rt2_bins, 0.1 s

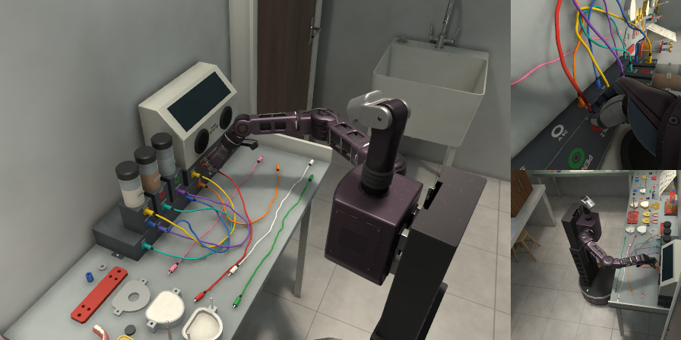R 650 -130 104, 63 -10 -77, -17 95 -26, 1, tips 13 30 105, 14 50 105, 5 36 62, -9 34 56, -18 33 50. Base. Camera -147 734 1012, 45 -64 -62, -81 -58 0

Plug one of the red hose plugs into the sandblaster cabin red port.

0 128 128 128 128 128 128 254 128 130 128 128 127 128 128 128 128 128 128 128 128 128 128 128 128 128
